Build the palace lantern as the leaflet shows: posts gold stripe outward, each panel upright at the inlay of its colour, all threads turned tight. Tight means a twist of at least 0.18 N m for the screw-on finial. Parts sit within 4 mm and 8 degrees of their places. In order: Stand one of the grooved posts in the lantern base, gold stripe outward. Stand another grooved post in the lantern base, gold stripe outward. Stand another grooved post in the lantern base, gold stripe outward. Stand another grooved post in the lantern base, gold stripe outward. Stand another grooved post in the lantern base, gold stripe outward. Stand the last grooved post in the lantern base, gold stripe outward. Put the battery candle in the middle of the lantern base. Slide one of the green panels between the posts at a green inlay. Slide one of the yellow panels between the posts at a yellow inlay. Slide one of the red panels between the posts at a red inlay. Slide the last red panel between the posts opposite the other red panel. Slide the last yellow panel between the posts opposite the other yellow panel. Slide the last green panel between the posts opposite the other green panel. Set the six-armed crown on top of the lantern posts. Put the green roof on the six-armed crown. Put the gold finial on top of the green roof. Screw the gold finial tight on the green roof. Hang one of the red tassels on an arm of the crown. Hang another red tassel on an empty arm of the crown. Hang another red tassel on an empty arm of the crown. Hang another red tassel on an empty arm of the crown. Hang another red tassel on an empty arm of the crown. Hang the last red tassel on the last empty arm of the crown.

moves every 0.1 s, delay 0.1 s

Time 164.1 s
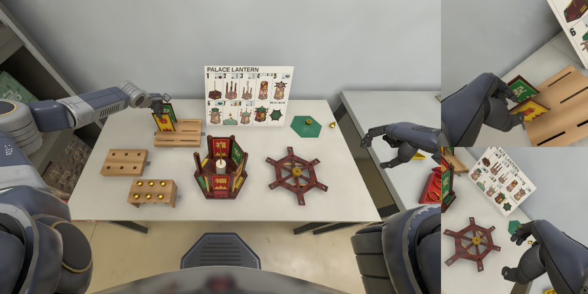C557 R607602309500600500475499597052t515513624i524580625m507580625r490541566l479539559e603607234 L432645391500600500498500400006t515468625i516438626m506456574r490460566l479461559e397562301 E500557

Lt500495500i500505500
Lt500495500i500505500
Lt500495500i500505500
Lt500495500i501506500
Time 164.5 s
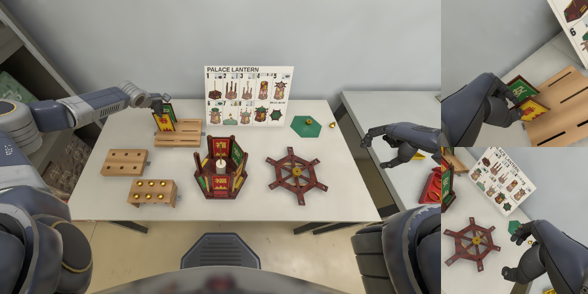C557 R607602309500600500475499597052t515513624i524580625m507580625r490541566l479539559e603607234 L432645391500600500498500400000t515463625i516443626m506456574r490460566l479461559e397562301 E500557

Lt500495500i501506500
L500493499t500497499i500503499
L500482499t501493497i501507497m500500498r500500498l500500499
L500473498500503500500t501491496i501506497m500500497r500500497l501500497e496483498
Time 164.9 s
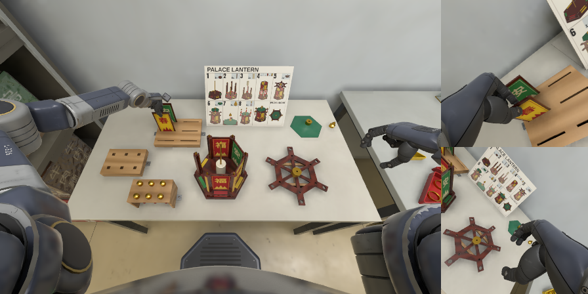C557 R607602308500600500475499597052t515513624i524580625m507580625r490541566l479539559e604607234 L432643391500600500498500400000t515462625i516447626m506456574r490460566l479461559e396560300 E500557

L501469497500508500500t501487496i501507497m500500497
L505466492500512500500t501488497m500500497r500500497l501499497
L512463486501515500500m500500497r500500497l500500498
L514467484501517500500m500500497l500500498
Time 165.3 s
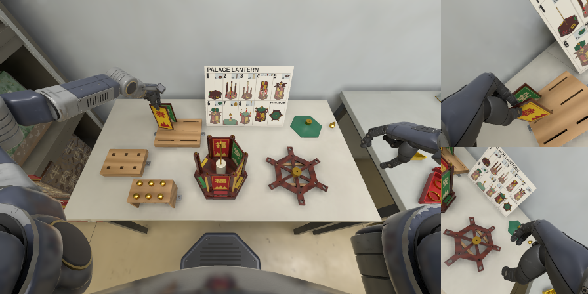C557 R607602308500600500475499597052t515513624i524580625m507580625r490541566l479539559e604607234 L434629388500600500484501401000t515463625i517449625m506456570r490460562l479461556e392553296 E500557

L513477486500517500500m500500497r500500497l500499498
Re501500501 L511484488500518499500e494503494
L512486488500518499500t502488496m500500497r500499498
L513484486500518499500l500499499
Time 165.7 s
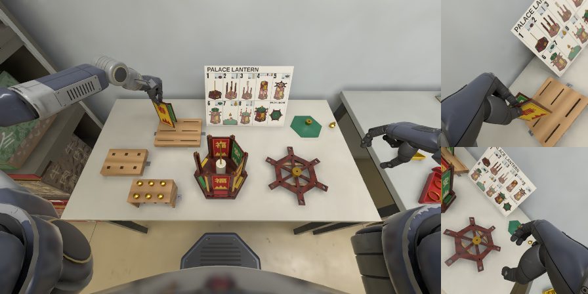C557 R607601309500600500475499597052t515513624i524580625m507580625r490541566l479539559e604607234 L439619383501600501459502409000t515463625i517449625m506456567r490460559l479460553e388552293 E500557

L515483483500518499500
L517483481501518500500r499499499
L519482479501518500500
L520482479500518499500e499499499
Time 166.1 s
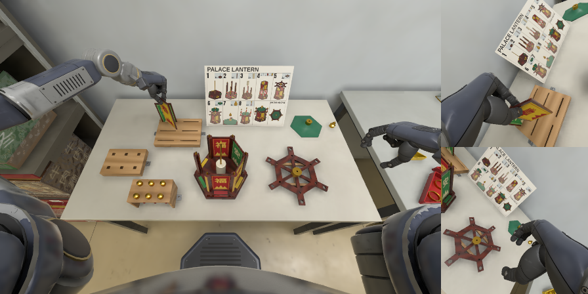C557 R607601309500600500475499597052t515513624i524580625m507580625r490541566l479539559e604607234 L447612376502600502435503424000t515462625i517449625m506456565r490458558l478459553e386554290 E500557

L520482480500518499500
L519481480500518500500
L519482479500517500500
L520481479500517499500
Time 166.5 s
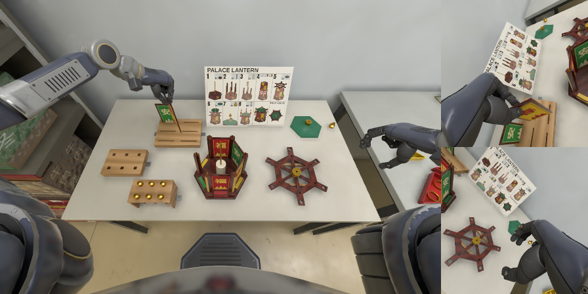C557 R607602309500600500475499597052t515513624i524580625m507580625r490541566l479539559e603608234 L455605367503600502417503445000t515462625i517449625m506456565r490458558l478459553e386554290 E500557

L520481479499518499500
Re501500501 L520482480499518499500e506496508
L519482480500518499500
L519481480500518499500t503487496i501505498r500499499
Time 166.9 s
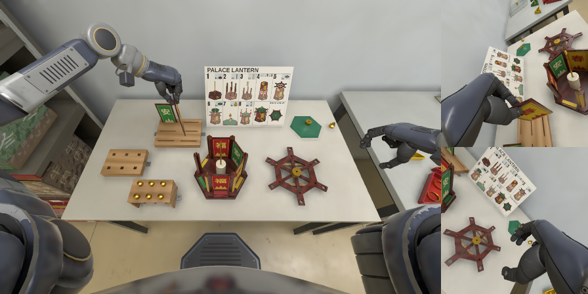C557 R607602309500600500475499597052t515513624i524580625m507580625r490541566l479539559e603607234 L464597358504600501405504469000t515462625i517449625m506456565r490458558l478459553e388553293 E500557

L519481480500518499500
L518483481500517500500
L517486482499517500500e511495511
L514488484499518499500e512497512
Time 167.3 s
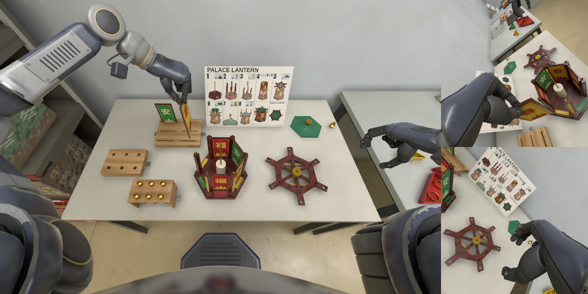C557 R607602309500600500475499597052t515513624i524580625m507580625r490541566l479539559e604608234 L473589349505600500400505496000t515462625i517449625m506456565r490457557l478459552e393551297 E500557

L512490486500518499500e512500512
L512493487500518499500e514500513
L513496486500518499500
L513500486500517499500
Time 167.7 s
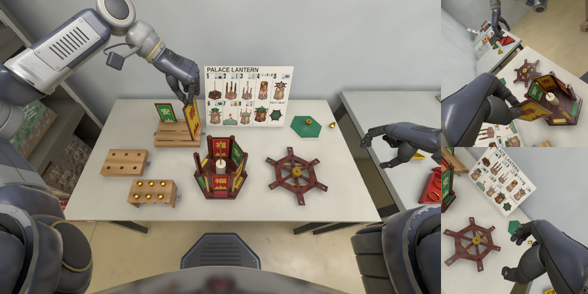C557 R607601309500600500475499597052t515513624i524580625m507580625r490541566l479539559e604607234 L479584343506600498403506524000t515462625i517449625m506456565r490457557l478459552e398551302 E500557

L512509487499517500500
L508516490499514500500
L503519495500509500500e507509505
L500519498500504500500e503506502
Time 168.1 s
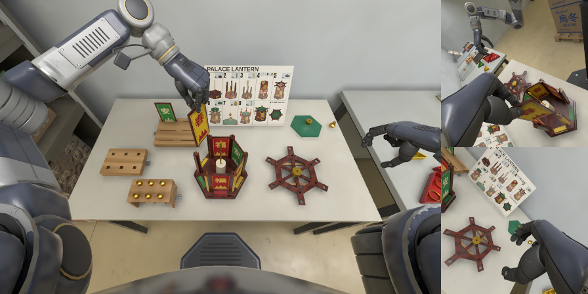C557 R607601309500600500475499597052t515513624i524580625m507580625r490541566l479539559e604607234 L483589339506600496411507545000t515462625i517449626m506456565r490457557l478459552e403555306 E500557

L499516498
L499511498
hold
hold
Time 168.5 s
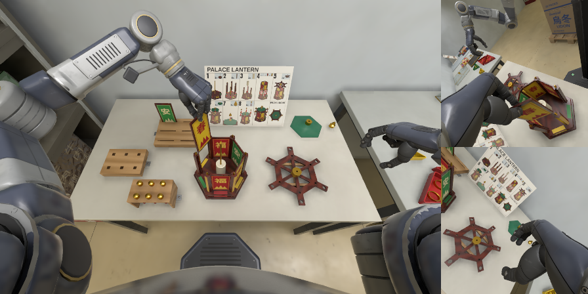C557 R607602309500600500475499597052t515513624i524580625m507580625r490541566l479539559e603607234 L484596339506600496412507547000t515462625i517449625m506456565r490457557l478459552e403558306 E500557

hold
L499499499502498502500
L499499499503495503500
L499499499502495503500
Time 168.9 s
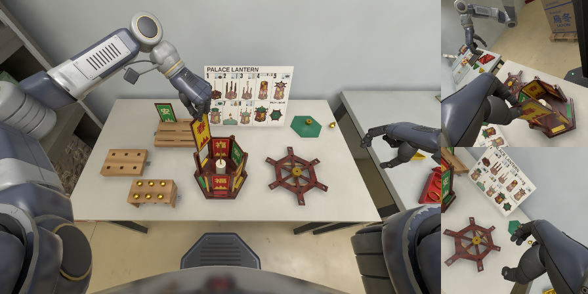C557 R607602309500600500475499597052t515513624i524580625m507580625r490541566l479539559e603607234 L483596339504600498411505545000t515462625i517449626m506456565r490457557l478459552e402556305 E500557

L499499499501497502500
L500499499
hold
hold
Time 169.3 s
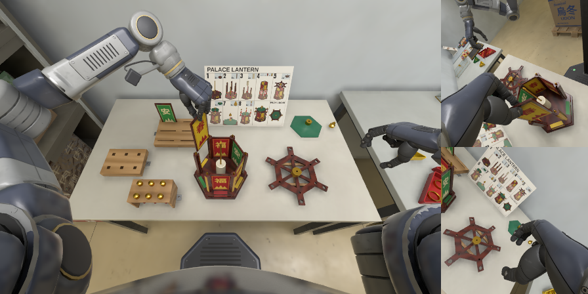C557 R607602309500600500475499597052t515513624i524580625m507580625r490541566l479539559e603607234 L483596339502600499409502541000t515462625i517449626m506456565r490457557l478459552e402556305 E500557

L499500498500499500500
hold
L498501498
L499503498
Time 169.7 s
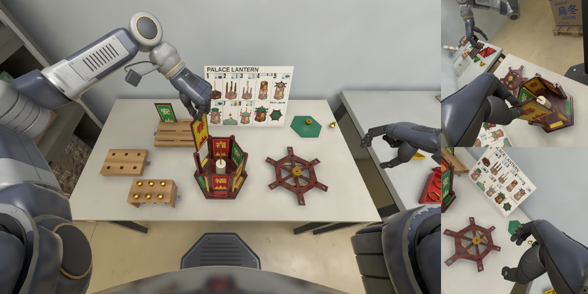C557 R607602309500600500475499597052t515513624i524580625m507580625r490541566l479539559e603607234 L483596339502600499409502541000t515462625i517449626m506456565r490457557l478459552e401556305 E500557

L499504498
L499505499
hold
hold
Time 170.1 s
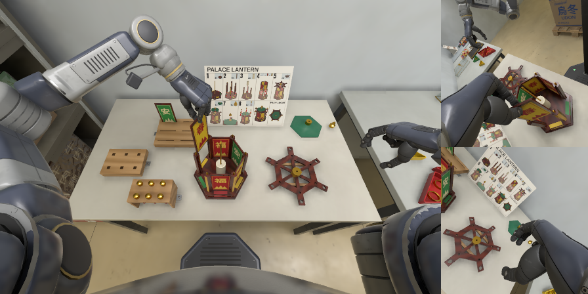C557 R607602309500600500475499597052t515513624i524580625m507580625r490541566l479539559e603607234 L483598339502600499409502541000t515462625i517449626m506456565r490457557l478459552e401557305 E500557

hold
hold
hold
L499500499
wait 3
L499511498
L499524498e499510499
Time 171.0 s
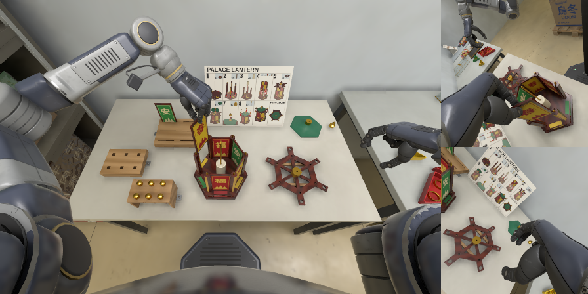C557 R607602309500600500475499597052t515513624i524580625m507580625r490541566l479539559e603607234 L483599339502600499409502541000t515462625i517449626m506456565r490457557l478459552e401558305 E500557

L499531499e500513499
L499533499e501516499
L499535499e502517499
L499536499
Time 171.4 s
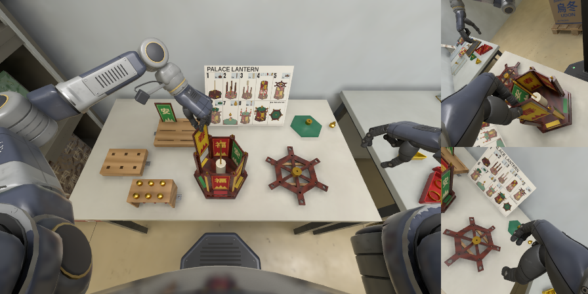C557 R607601309500600500475499597052t515513624i524580625m507580625r490541566l479539559e604607234 L483613339502600499409502541000t515462625i517449626m506456565r490457557l478459552e401565304 E500557

L500535499501500501500
L500534498
L500532499e504514499
L499528499
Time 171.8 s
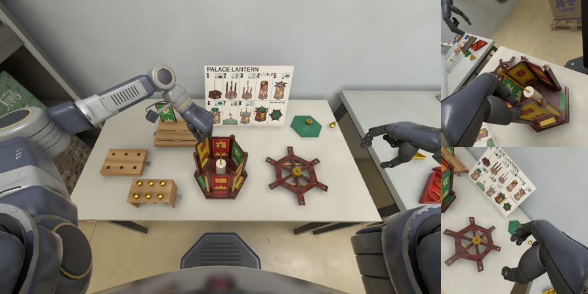C557 R607601309500600500475499597052t515513624i524580625m507580625r490541566l479539559e604607234 L483629339501600499409501541000t515462625i517449626m506456565r490457557l478459552e403572303 E500557

L499520499
L499512499
L500505498
hold
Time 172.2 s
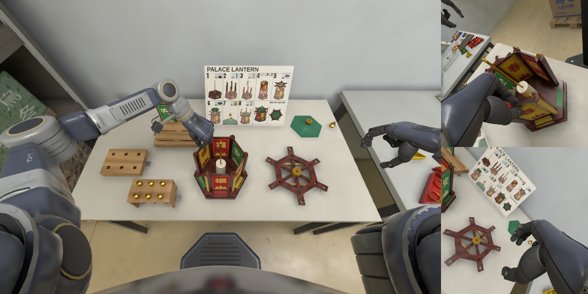C557 R607601309500600500475499597052t515513624i524580625m507580625r490541566l479539559e604607234 L483637339501600500409501541000t515462625i517449626m506456565r490457557l478459552e403576302 E500557

L499500499
hold
Lt502490497i500504499
Lt501497499i500501500
Lt500501500i500499500
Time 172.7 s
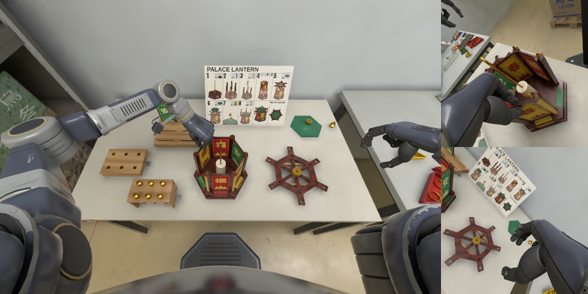C557 R607601309500600500475499597052t515513624i524580625m507580625r490541566l479539559e604607234 L483637339501600500409501541000t515462625i516447626m506456565r490457557l478459552e403576303 E500557

Lt500503500i500499500
Lt500504500i500497501
Lt500503500i499495501
Lt501510499i498483500m500501504r500500502l500502502
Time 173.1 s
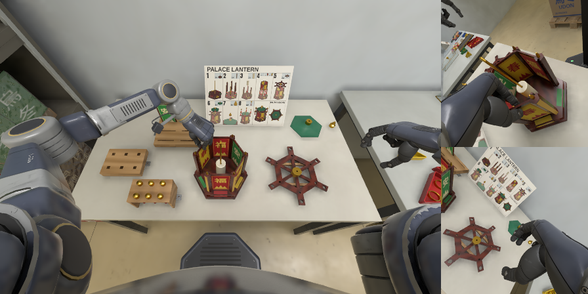C557 R607601309499600500475499597052t515513624i524580625m507580625r490541566l479539559e604607234 L483637339501600500409501541000t515467625i517446626m506456565r490457557l478459552e403576303 E500557

Lt500508499i498485500m500500506r501503504l500502503
Lt500504499i499491498m500500506r500503504l500501503
Lm500500505r500500502
L500497499t500498500r500500502l501500502
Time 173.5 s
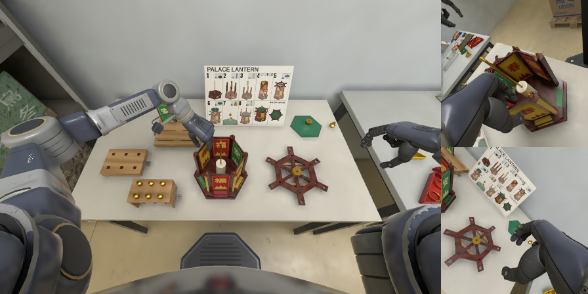C557 R607601309500600500475499597052t515513624i524580625m507580625r490541566l479539559e604607234 L483637339501600500409501541012t515473624i515434625m506457572r490459561l478460556e403576303 E500557

L499487499m500500502r500500502
L499476499500499500500m500500501r500500502l500500502
L496472503500493500500m500500501r500500502l500500502e492484499
L493473507500487500500r500500502e489484496
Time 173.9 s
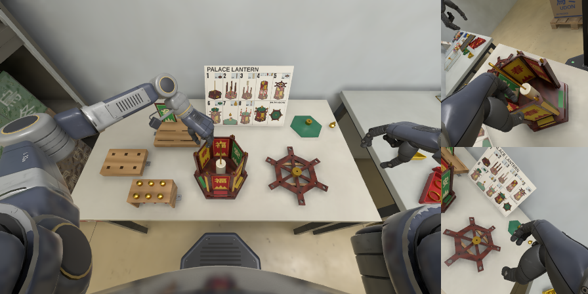C557 R607601309499600500475499597052t515513624i524580625m507580625r490541566l479539559e604607234 L483628339501600500407501536011t515472624i515434625m506457574r490459564l478461558e401571302 E500557

L487478513500483500500r500500502e488489493
L484485518500482499500l501500501e488492492
L484491518500482499500r500500501
L486496515500482500500l500500501
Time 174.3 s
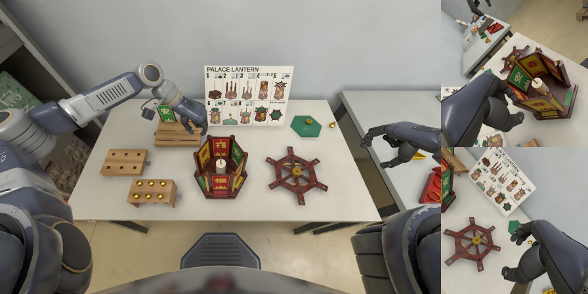C557 R607601309500600500475499597052t515513624i524580625m507580625r490541566l479539559e604607234 L477621347501600500401501511011t515472624i515434625m506457574r490460566l479461559e396567299 E500557

L486498516500482500500
L484500518500482500500
L482501522501482500500e495495496
L480502524501482501500
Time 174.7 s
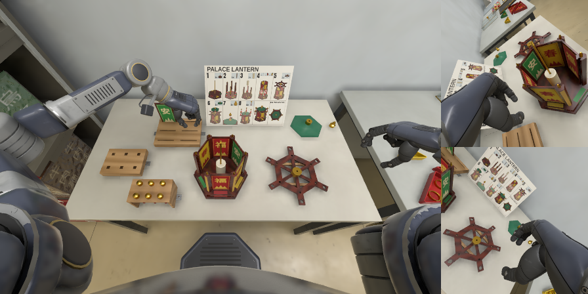C557 R607601309500600500475499597052t515513624i524580625m507580625r490541566l479539559e604607234 L470621356501600500402501483011t515472624i515434625m506457574r490460566l478461560e393566296 E500557

L479502525500482500500
L478503525500482500500
L478503525500482500500
L479503525501482500500e500495501
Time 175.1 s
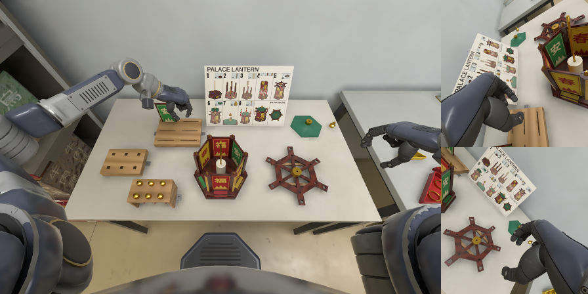C557 R607601309500600500475499597052t515513624i524580625m507580625r490541566l479539559e604607234 L461622367501600500410501456011t515472624i515434625m506457574r490460566l478461560e392566295 E500557

L479503525501482500500
L479502525501482500500
L479502525500482501500
L479502526500483501500
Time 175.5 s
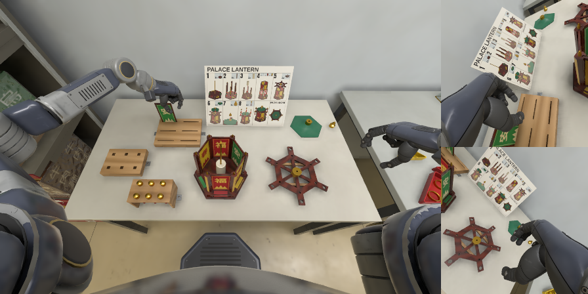C557 R607601309500600500475499597052t515513624i524580625m507580625r490541566l479539559e604607234 L452624379501600500426500433011t515472624i515434625m506457574r490460566l478461560e393564297 E500557

L479502526501482500500e507494509
L480503525501482500500
L480503523501482500500
L482503521500482500500
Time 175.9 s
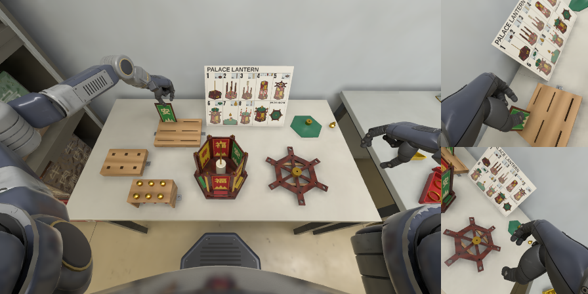C557 R607601309500600500475499597052t515513624i524580625m507580625r490541566l479539559e604607234 L443626391501600500447500415011t515472624i515434625m506457574r490460566l478461560e396562300 E500557

L484503518500482501500
L486505516501482501500
L487507516501482500500e511496510
L487511516500483500500e515497512
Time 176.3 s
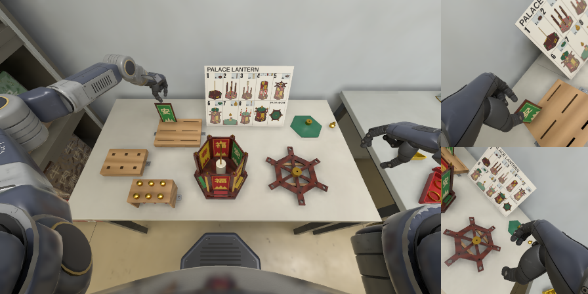C557 R607601308500600500475499597052t515513624i524580625m507580625r490541566l479539559e604607234 L437628399500600500472500404011t515472624i515434625m506457574r490460566l478461560e400560303 E500557

L486518516500483500500
L488525514500483500500
L493528507500488501500
L497525502501493501500
